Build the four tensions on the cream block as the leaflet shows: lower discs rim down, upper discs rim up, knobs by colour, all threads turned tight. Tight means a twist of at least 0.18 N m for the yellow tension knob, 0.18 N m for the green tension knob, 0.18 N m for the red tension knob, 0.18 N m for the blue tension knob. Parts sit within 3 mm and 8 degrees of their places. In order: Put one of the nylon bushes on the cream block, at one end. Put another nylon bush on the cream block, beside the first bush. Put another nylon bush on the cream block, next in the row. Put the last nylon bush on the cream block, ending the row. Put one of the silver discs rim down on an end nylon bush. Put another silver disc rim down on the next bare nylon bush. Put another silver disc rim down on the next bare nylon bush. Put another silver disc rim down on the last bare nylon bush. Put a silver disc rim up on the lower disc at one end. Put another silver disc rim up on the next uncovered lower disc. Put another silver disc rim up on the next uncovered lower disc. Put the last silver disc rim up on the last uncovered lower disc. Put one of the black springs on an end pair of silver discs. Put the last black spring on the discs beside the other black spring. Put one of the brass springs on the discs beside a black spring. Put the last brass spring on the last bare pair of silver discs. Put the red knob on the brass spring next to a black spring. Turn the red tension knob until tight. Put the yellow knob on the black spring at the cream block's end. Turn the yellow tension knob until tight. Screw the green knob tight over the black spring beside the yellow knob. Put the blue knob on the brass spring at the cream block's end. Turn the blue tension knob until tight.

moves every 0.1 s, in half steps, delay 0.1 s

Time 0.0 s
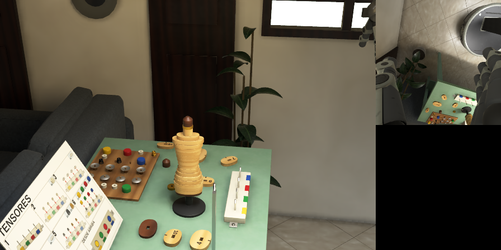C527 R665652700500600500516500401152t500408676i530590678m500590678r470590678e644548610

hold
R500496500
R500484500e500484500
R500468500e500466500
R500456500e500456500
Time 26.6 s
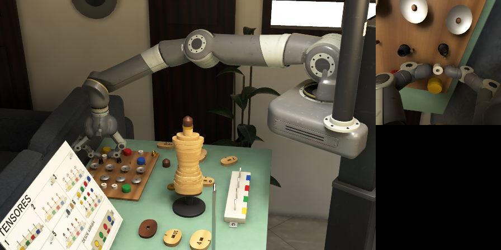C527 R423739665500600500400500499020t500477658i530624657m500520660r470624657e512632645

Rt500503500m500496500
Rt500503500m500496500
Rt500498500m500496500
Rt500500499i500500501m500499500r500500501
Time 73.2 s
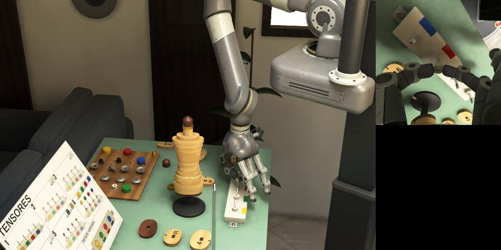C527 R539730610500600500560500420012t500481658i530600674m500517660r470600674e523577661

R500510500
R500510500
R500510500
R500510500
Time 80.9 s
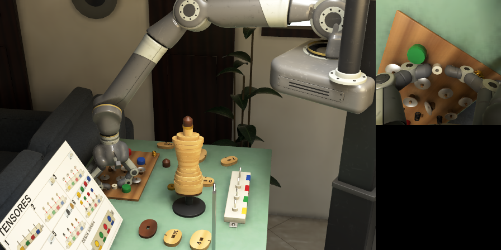C527 R438739616500600500405500469021t500477658i530624657m500521660r470620661e504598626

Rr500505496
Rt500504500m500495500
Rt500500499m500498499r500504496
Rt500501498i500497503m500495497r500500499
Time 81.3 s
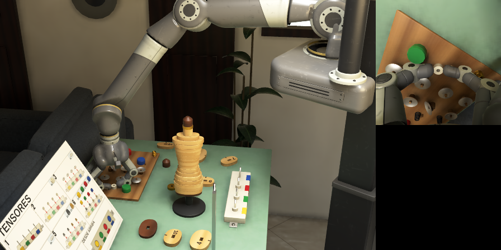C527 R438739616500600500405500469015t500480658i530624657m500518660r470622660e504598626

Ri500494505r500495504
Rt500502499i500493506m500495498r500494505
Rt500503499i500492506r500493505
Ri500492506r500493505
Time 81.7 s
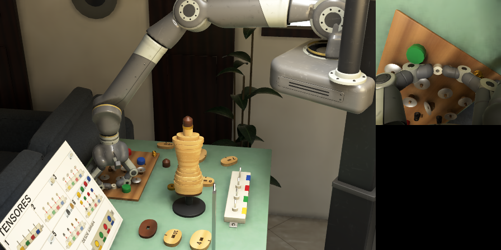C527 R438739616499600500405499468014t500479657i530620661m500516659r470619662e504598626

Ri500492506
Ri500492505r500495504
R506496502i500492505
R506486500i500492505
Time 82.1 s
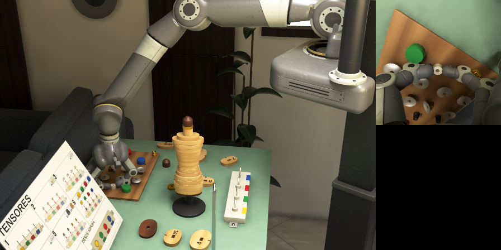C527 R437739616498600500405498468013t500480657i530611668m500516659r470615665e504597627

R504474499i500493504r500497502
R504462501
R514456507501504498500i500496502
R531456515500512500500
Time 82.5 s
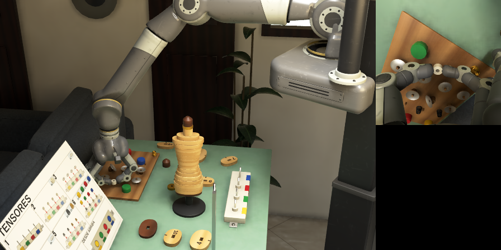C527 R438734616500600500405500469013t500480657i530602673m500516659r470609670e505592627

R559464525498520499500
R581476535499528497500e523430536
R592486540501532498500e523438532
R596492541500532500500e520446522
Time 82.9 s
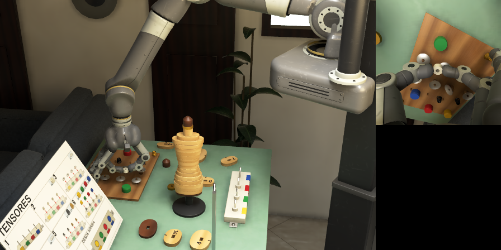C527 R450726621500600500401500483013t500480657i530600673m500516659r470607671e508577633

R596496539498532499500
R597496537499532497500
R598496535501532498500
R597498531501530498500
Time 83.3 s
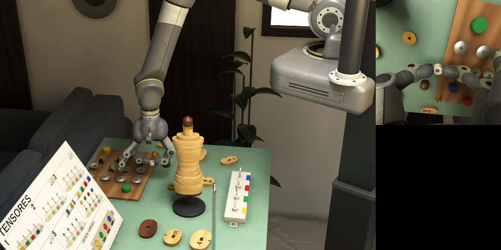C527 R472725630499600500400499508013t500480657i530600674m500516659r470607671e512565636

R600496523501530498500
R602496518501530498500
R603496509498528499500
R601496502498526499500
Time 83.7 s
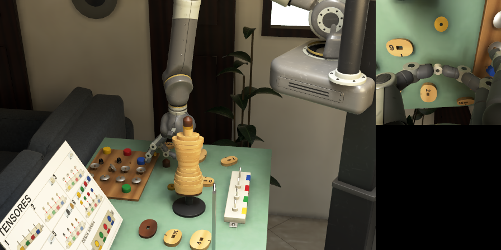C527 R494724635499600500405499531013t500480657i530600674m500516659r470607671e514558634

R603496492501522498500
R602494483501522498500
R599494478501520498500
R600496476501518498500
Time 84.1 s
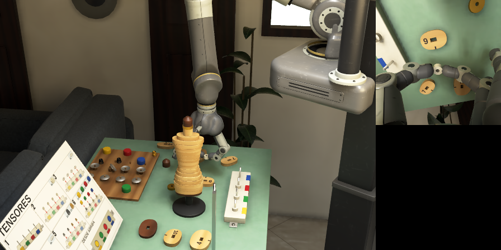C527 R517723634499600500413500549013t500480657i530600674m500516659r470607671e513555629

R594502474501518498500
R580506473500516500500e482528479
R558512481500510500500e483532483
R536516488
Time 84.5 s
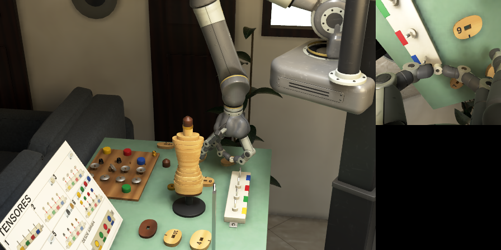C527 R537723629500600500420500560013t500480657i530600674m500516659r470607671e510558623

R517512493499502497500
hold
hold
hold
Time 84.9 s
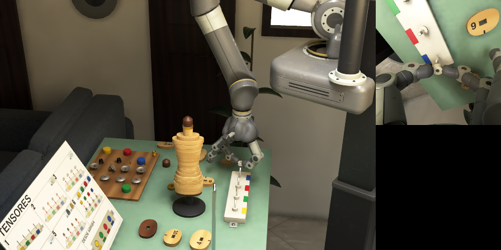C527 R542725627500600500422500562013t500480657i530600674m500516659r470607671e509563623

hold
R499500496
R498502493501500503500
R498506495
R501510498
